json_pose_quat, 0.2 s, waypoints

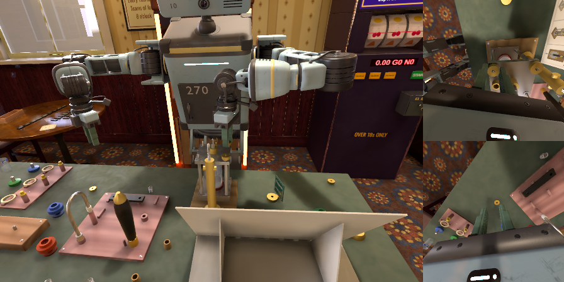R 346 -419 962, 0 0 -100, 53 85 0, 26. L 344 90 967, 0 0 -100, 96 -29 0, 25. Base. Camera 1042 137 1346, -87 -13 -47, -12 99 -5
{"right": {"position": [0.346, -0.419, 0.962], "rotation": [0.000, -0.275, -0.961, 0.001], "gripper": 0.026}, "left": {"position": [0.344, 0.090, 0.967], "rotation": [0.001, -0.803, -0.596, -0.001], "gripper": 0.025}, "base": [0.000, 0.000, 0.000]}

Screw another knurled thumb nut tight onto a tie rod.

{"left": {"position": [0.344, 0.090, 0.968], "rotation": [0.002, -0.918, -0.396, 0.003], "gripper": 0.000}}
